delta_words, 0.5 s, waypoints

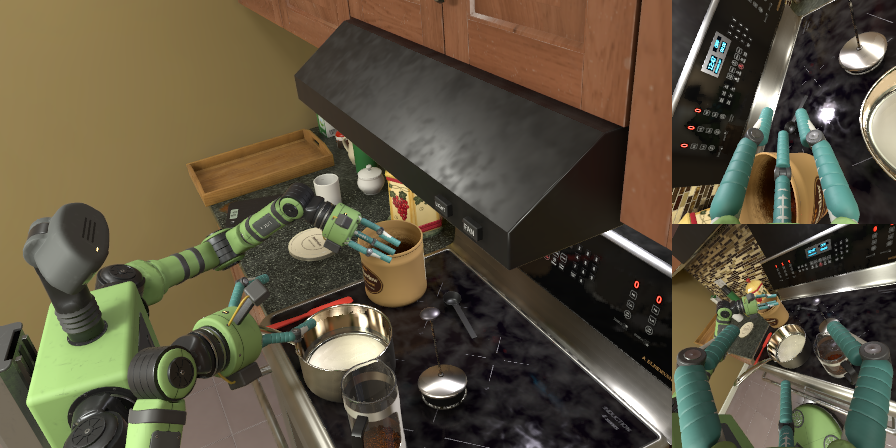R -169 584 727, 52 33 79, 84 -4 -54, 102. L 3 762 1120, 82 48 -31, -48 27 -83, 32. Camera 983, -8 52 85, 99 15 0

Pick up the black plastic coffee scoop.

R right 0 tipaway 0 L right 150 down 116 near 25 tipaway 1 ccw 23 tipleft 5
